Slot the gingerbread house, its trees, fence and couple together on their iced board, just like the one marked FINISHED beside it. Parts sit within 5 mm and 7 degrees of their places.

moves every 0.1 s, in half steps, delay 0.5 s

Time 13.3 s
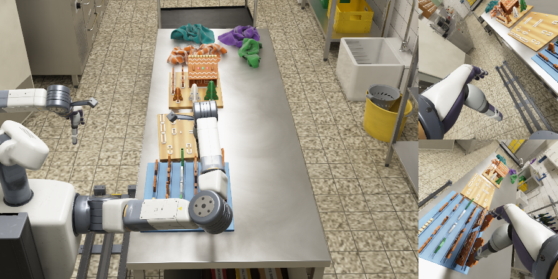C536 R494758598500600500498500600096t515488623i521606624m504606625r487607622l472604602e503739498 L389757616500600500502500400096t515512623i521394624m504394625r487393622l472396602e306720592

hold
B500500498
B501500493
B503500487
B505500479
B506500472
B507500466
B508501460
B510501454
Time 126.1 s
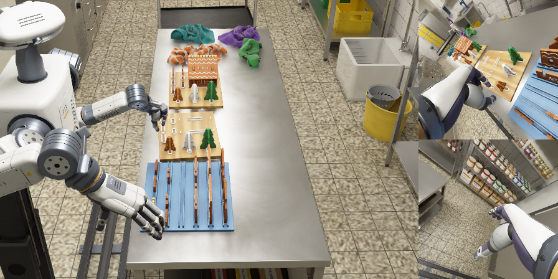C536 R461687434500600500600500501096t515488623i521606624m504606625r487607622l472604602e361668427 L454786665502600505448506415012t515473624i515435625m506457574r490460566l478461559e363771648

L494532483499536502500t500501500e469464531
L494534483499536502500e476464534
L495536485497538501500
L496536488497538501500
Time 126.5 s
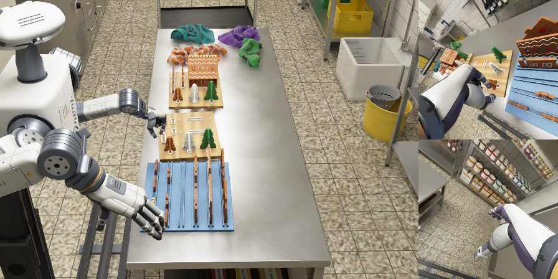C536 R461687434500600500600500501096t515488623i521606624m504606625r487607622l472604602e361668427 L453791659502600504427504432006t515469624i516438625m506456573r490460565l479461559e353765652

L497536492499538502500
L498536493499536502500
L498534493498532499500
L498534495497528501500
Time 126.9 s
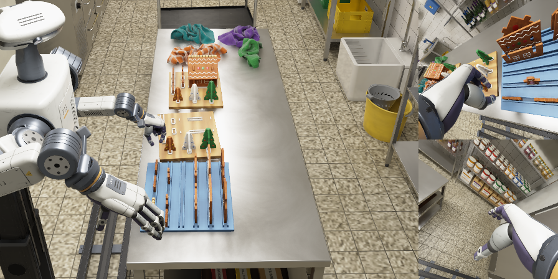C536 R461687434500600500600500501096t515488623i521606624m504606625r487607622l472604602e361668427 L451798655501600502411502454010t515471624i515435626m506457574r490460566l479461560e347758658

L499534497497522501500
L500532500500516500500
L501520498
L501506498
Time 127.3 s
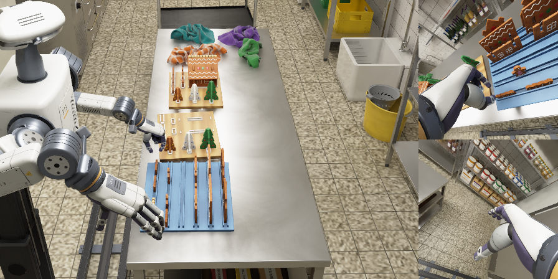C536 R461687434500600500600500501096t515488623i521606624m504606625r487607622l472604602e361668427 L451806653500600501402501480010t515471624i515435626m506456574r490460566l479461560e346750667

hold
hold
Le495508490
Le486528464
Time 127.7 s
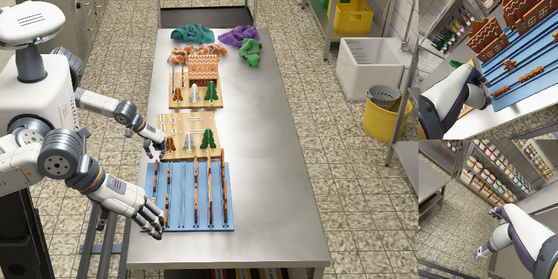C536 R461687434500600500600500501096t515488623i521606624m504606625r487607622l472604602e361668427 L450813653500600500400500497010t515471624i515435626m506456574r490460566l479461560e348746673

Le480544441
Le483550429
L500500500e487550424
Le493550420
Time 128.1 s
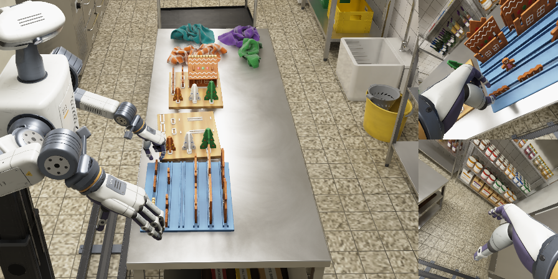C536 R461687434500600500600500501096t515488623i521606624m504606625r487607622l472604602e361668427 L450814652500600500400500498010t515471624i515435626m506456574r490460566l479461560e348746673

Le499548416
Le506544414
Le512542414
Le517538419
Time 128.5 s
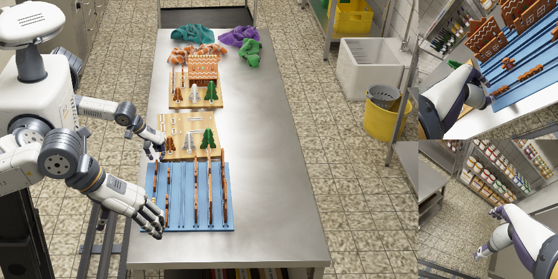C536 R461687434500600500600500501096t515488623i521606624m504606625r487607622l472604602e361668427 L450814652500600500400500497010t515471624i515435626m506456574r490460566l479461560e345753663

Le512524447
hold
hold
L501502503
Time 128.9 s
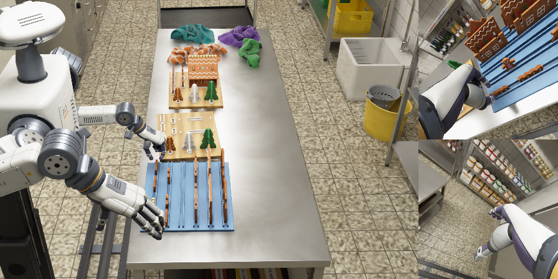C536 R461687434500600500600500501096t515488623i521606624m504606625r487607622l472604602e361668427 L450814652500600500400500497010t515471624i515435626m506456574r490460566l479461560e344763646

L501510503
L500520500e498494512
L500524500e496492520
L499524502e498492521
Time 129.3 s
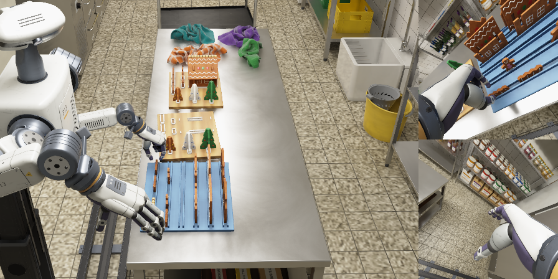C536 R461687434500600500600500501096t515488623i521606624m504606625r487607622l472604602e361669427 L450814652500600500400500498010t515471624i515435626m506456574r490460566l479461560e347768634

L500522500
L500518500
hold
hold
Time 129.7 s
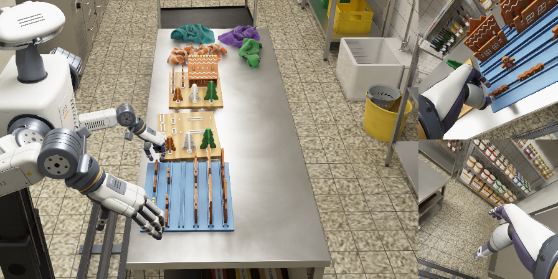C536 R461687434500600500600500501096t515488623i521606624m504606625r487607622l472604602e361669427 L450816652500600500400500497010t515471624i515435626m506456574r490460566l479461560e347768635

L500500500
hold
L500500500499500502500t500495500i500506500
L500500500
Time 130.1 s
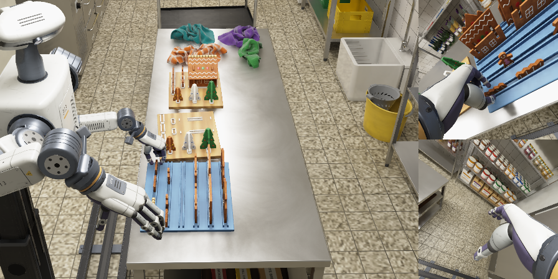C536 R461687434500600500600500501096t515488623i521606624m504606625r487607622l472604602e361669427 L450821653500600500400500497010t515471624i515435626m506456574r490460566l479461560e346767638

Lt500495500i501506500
Lt500496500i501506500
Lt500496500i501506500
Lt500496500i501507500
Lt500499500i500503499
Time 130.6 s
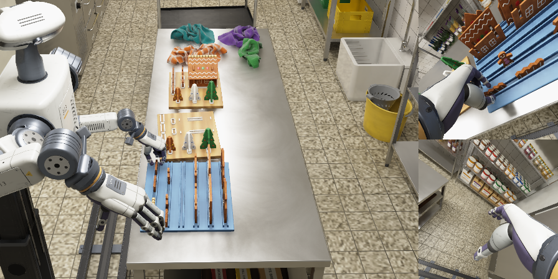C536 R461687434500600500600500501096t515488623i521606624m504606625r487607622l472604602e361669427 L450821653499600500400499497007t515469624i515438626m506456574r490460566l479461560e347767638

Lt501495498i501507497m500500499r500500499l500500499
Lt501490496i502510496m500500497r500500497l500500497
Lt501487496i502512496l501500497
L500498500t501488496i502511496m500500497r500500497
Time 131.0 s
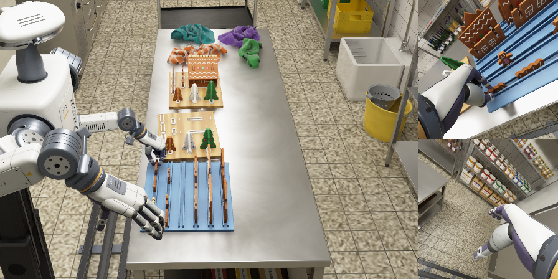C536 R461687434500600500600500501096t515488623i521606624m504606625r487607622l472604602e361669427 L450821653499600500400499497000t515465625i516444626m506456574r490460566l479461560e347767638

L500484500m500500497r500500497l501499498
L501466503m500500497l501500498
L499448514m500500497r500500497l500500498
L499440530m500500497r500500497l500500498
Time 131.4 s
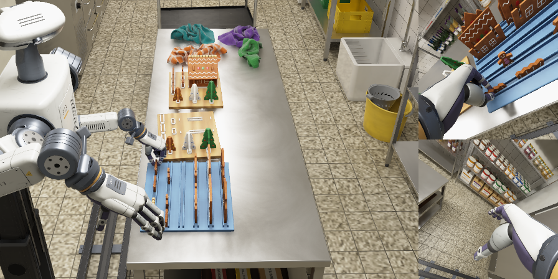C536 R461687434500600500600500501096t515488623i521606624m504606625r487607622l472604602e361669427 L450821653499600500400499497000t515464624i516446626m506456573r490460565l478461558e347767638

L499444558500498500500
L500452584m500500497r500499498l500499498
L499464601498496499500
L500474605e509478553
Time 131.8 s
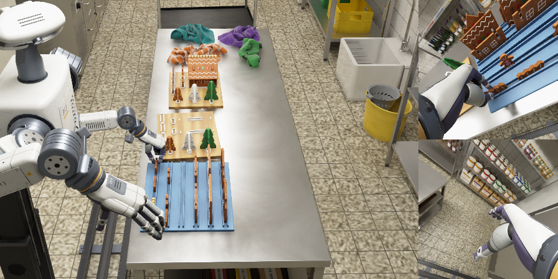C536 R461687434500600500600500501096t515488623i521606624m504606625r487607622l472604602e361669427 L451817653499600500400499497000t515463624i517446626m506456569r490460561l479460555e346767639

L499482607501496498500m500499498r499499499l500499499
L499488607501496498500
L499494607501496498500
L500498610500496500500r500499499
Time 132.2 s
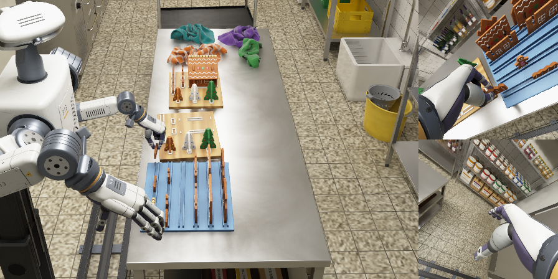C536 R461687434500600500600500501096t515488623i521606624m504606625r487607622l472604602e361669427 L450806664500600500400500497000t515463624i517446626m506456566r490460558l479460553e347763648

L498504609500496500500
L499506607503494499500
L499508607
L499512607500496500500
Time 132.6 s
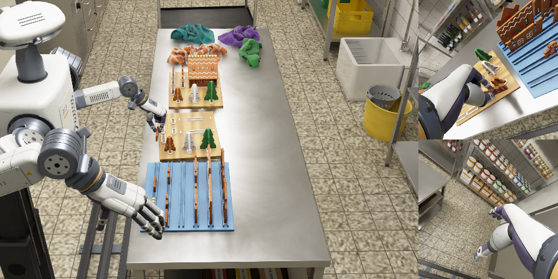C536 R461687434500600500600500501096t515488623i521606624m504606625r487607622l472604602e361668427 L450802689501600499400501493000t515463624i517446626m506455563r490459557l478459552e350757662

L497518606500496500500
L499522603500496500500
L499528590501496498500
L499530575
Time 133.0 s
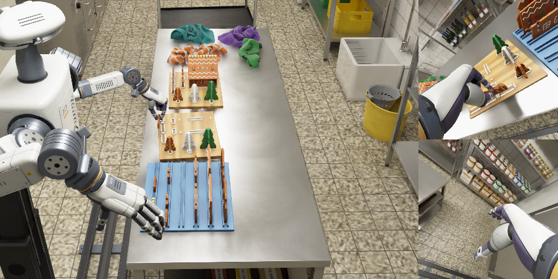C536 R461687434500600500600500501096t515488623i521606624m504606625r487607622l472604602e361668427 L450802709501600499400501491000t515463624i517446626m506455563r490458556l478459551e355755668

L497532551502498501500t502489497r500499499
L498530532
L499520514
hold
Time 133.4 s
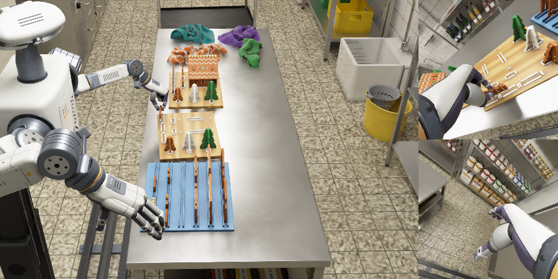C536 R461687434500600500600500501096t515488623i521606624m504606625r487607622l472604602e361668427 L450805731502600499401502488000t515463624i517446626m506455563r490458556l478459551e365751677

hold
hold
L499510497501494498500
L499520497501488496500
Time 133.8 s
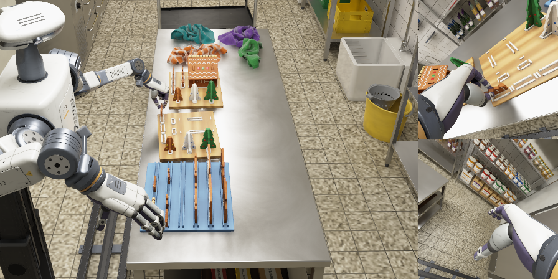C536 R461687434500600500600500501096t515488623i521606624m504606625r487607622l472604602e361668427 L450812743502600499401502487000t515463624i517446626m506455563r490457556l478459551e374750680

L501526498499490497500
L502526501t503489496
L500524500
L500520500
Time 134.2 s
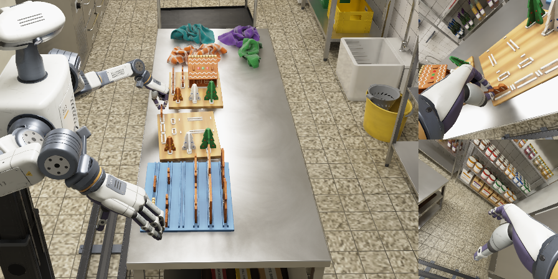C536 R461687434500600500600500501096t515488623i521606624m504606625r487607622l472604602e361668427 L449813743502600499401502487000t515463624i517446626m506455563r490457556l478459551e375750680

L500510500
hold
hold
hold
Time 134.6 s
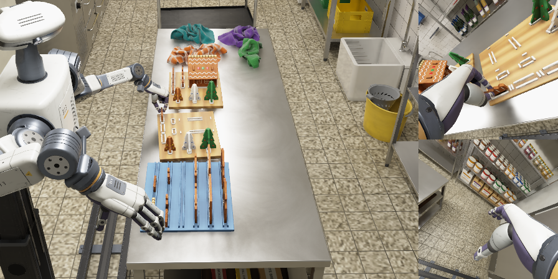C536 R461687434500600500600500501096t515488623i521606624m504606625r487607622l472604602e361668427 L449817743504600499402503481000t515463624i517446626m506455563r490457556l478459551e376752679

Lt502492498i501509497
Lt500497499i500503499
Lt500501500i500499500
Lt500503500i500497500
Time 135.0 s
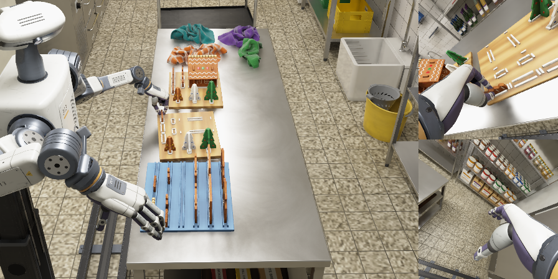C536 R461687434500600500600500501096t515488623i521606624m504606625r487607622l472604602e361668427 L449820743504600499402503481000t516463624i517446626m506455563r490457556l478459551e377753678

Lt501505500i500495500
Lt500509500i498489499m500502503r500502504l500501502
Lt500505500i499492500m500501507r500501504l501502505
L500500500t499502500m500501505r500502507l500501504
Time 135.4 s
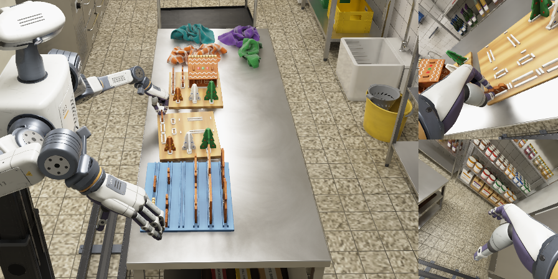C536 R461687434500600500600500501096t515488623i521606624m504606625r487607622l472604602e361668427 L449820743504600499402503481000t516464624i517445626m506455563r490457556l478459551e377753678

L500496500i499500500m500500503
L500478500m500500502r500500504l500500502
L499456497m500500502r500500502
L497432486m500500502r500500502
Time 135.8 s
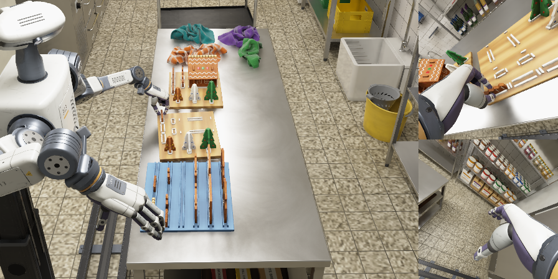C536 R461687434500600500600500501096t515488623i521606624m504606625r487607622l472604602e361668427 L449820743504600499402503481007t516469624i517440626m506456563r490458557l478459552e377753678

L496418471m500500502r500500502l500500502
L497422443500502500500m500500502
L499438416500504500500m500500502r500500501
L501458399499506502500m500500502l501500501
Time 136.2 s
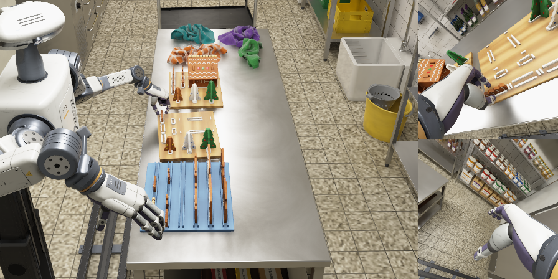C536 R461687434500600500600500501096t515488623i521606624m504606625r487607622l472604602e361668427 L449818743504600499402503481011t515472624i515435626m506457569r490460563l478460556e376752678

L503470394499506502500m500500502
L502482391m500499502l501501501
L501488389500504500500
L503496387499506502500
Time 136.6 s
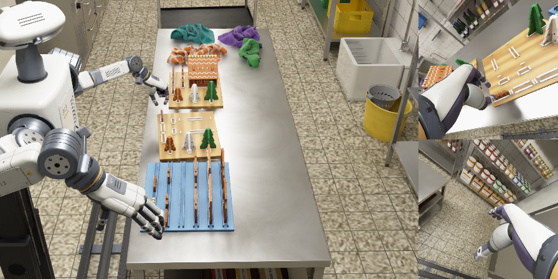C536 R461687434500600500600500501096t515488623i521606624m504606625r487607622l472604602e361668427 L449803737504600500402504481010t515472624i515435625m506457571r490459566l478460558e365750678

L503500387497506501500
L503504387497506501500e479524455
L502508389499506502500
L504510390500506500500
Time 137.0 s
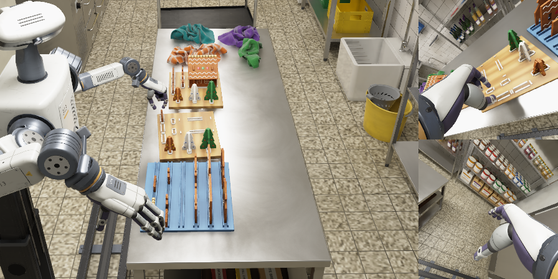C536 R461687434500600500600500501096t515488623i521606624m504606625r487607622l472604602e361668427 L449796715503600500401503485010t515472624i515435625m506457574r490460566l479461559e354752671

L502514389
L502518391499504502500
L502520391499506502500
L504522390
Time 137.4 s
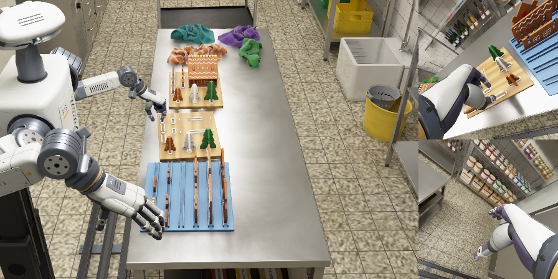C536 R461687434500600500600500501096t515488623i521606624m504606625r487607622l472604602e361668427 L449796691502600500401502488011t515472624i515435625m506457574r490460566l479461560e348756663

L504526392500506500500e498528433
L503530394
L502534396499506502500e499516448
L503534409e499506476
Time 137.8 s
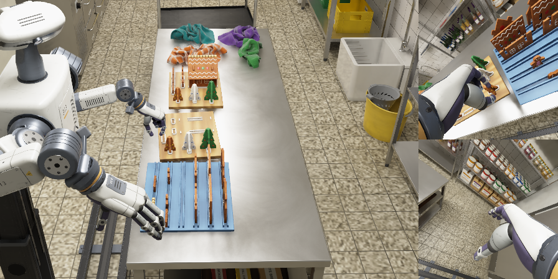C536 R461687434500600500600500501096t515488623i521606624m504606625r487607622l472604602e361668427 L450799668501600500400501491011t515472624i515435625m506457574r490460566l479461560e345761653

L502536423e499502491
L500536446e500500500
L500534466500502500500
L499522485
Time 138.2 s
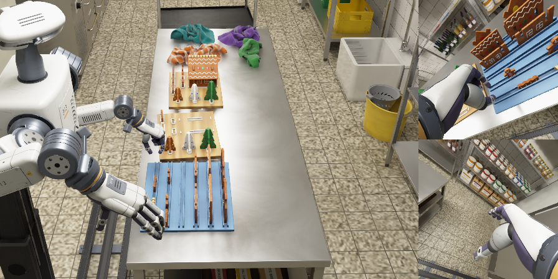C536 R461687434500600500600500501096t515488623i521606624m504606625r487607622l472604602e361668427 L450804645501600500400501495011t515472624i515435625m506457574r490460566l479461560e345766639

hold
hold
hold
L499510502
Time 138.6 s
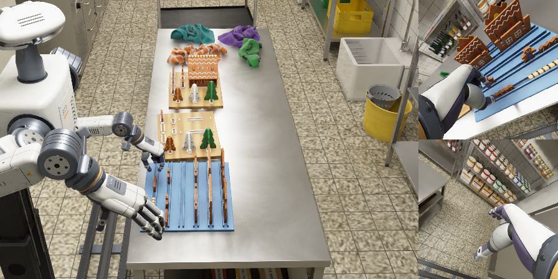C536 R461687434500600500600500501096t515488623i521606624m504606625r487607622l472604602e361668427 L451811629500600500400500497011t515472624i515435625m506457574r490460566l479461560e345767635

L499522502
L500526500
L500524500
L502520501
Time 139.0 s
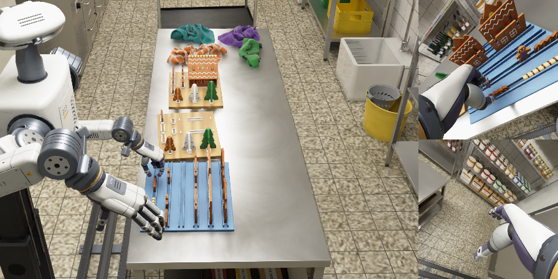C536 R461687434500600500600500501096t515488623i521606624m504606625r487607622l472604602e361668427 L451814627500600501400500498011t515472624i515435625m506457574r490460566l479461560e345767635

L502516501
L500510500
hold
hold
